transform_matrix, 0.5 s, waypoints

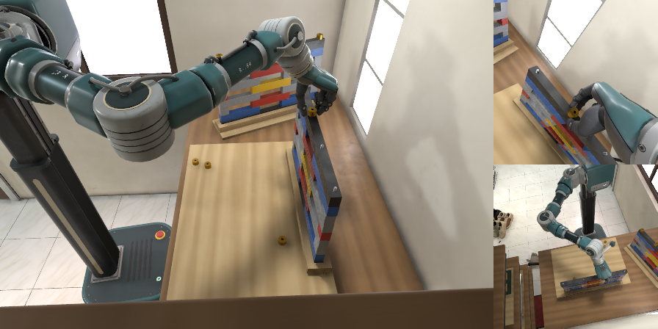R 673 -183 299, -2 -2 -100, 98 18 -3, 23, tips 14 28 124, 23 66 125, 7 66 126, -10 40 62, -22 39 57. Base. Camera 417 -797 743, 11 71 -70, 99 -17 -2
matrix: -0.180 0.983 -0.023 0.673 0.984 0.179 -0.016 -0.183 -0.011 -0.025 -1.000 0.299; gripper: 0.023; thumb: 0.014 0.028 0.124; index: 0.023 0.066 0.125; middle: 0.007 0.066 0.126; ring: -0.010 0.040 0.062; little: -0.022 0.039 0.057
base: 0.000 0.000 0.000

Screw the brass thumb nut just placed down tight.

matrix: -0.894 0.447 -0.014 0.675 0.448 0.894 -0.011 -0.183 0.007 -0.016 -1.000 0.299; gripper: 0.022; index: 0.023 0.065 0.125; ring: -0.010 0.040 0.065; little: -0.022 0.039 0.059
